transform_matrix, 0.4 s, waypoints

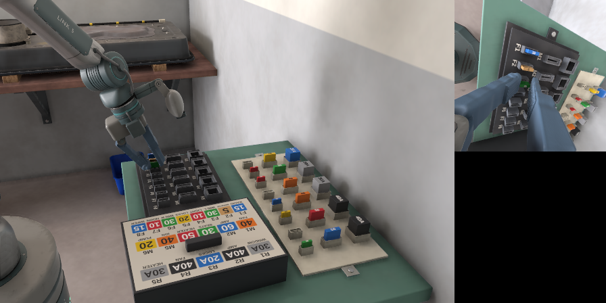R 373 236 862, 37 7 -92, 91 16 38, 18. Base. Camera 450 -644 1336, 10 88 -46, 99 -11 0
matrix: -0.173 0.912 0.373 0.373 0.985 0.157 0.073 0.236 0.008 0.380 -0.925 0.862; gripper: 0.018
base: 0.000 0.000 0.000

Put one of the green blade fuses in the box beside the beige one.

matrix: -0.173 0.912 0.372 0.372 0.985 0.156 0.074 0.236 0.009 0.379 -0.925 0.846; gripper: 0.000
